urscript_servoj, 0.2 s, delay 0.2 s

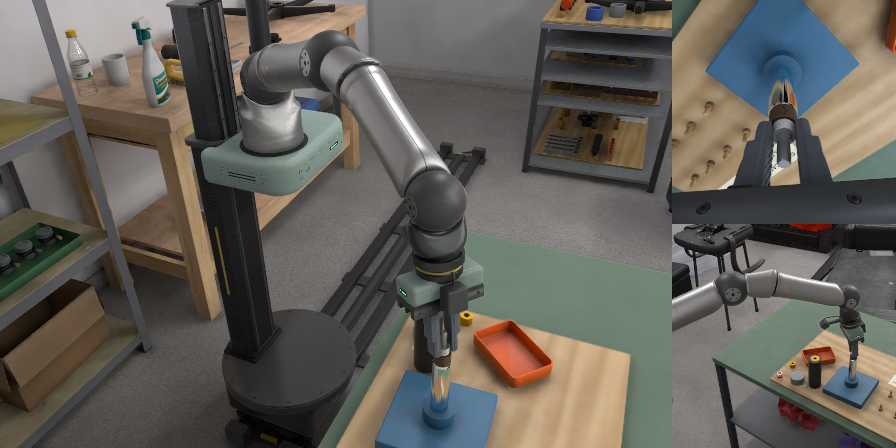R joints 37 65 -8 45 8 62 -3, 616 -474 193, 12 -10 -99, 63 77 0, 17. Torso joints 577. Base. Camera 781 -1072 801, -40 74 -54, 89 45 -5
servoj([0.6401, 1.1265, -0.1314, 0.7853, 0.1362, 1.0776, -0.0547])
rq_move(215)
set_torso([0.577])
set_base([0.000, 0.000, 0.0000])

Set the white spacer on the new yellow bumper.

servoj([0.6405, 1.1072, -0.1327, 0.7706, 0.1344, 1.1116, -0.0530])
rq_move(224)
set_base([0.000, 0.000, 0.0001])
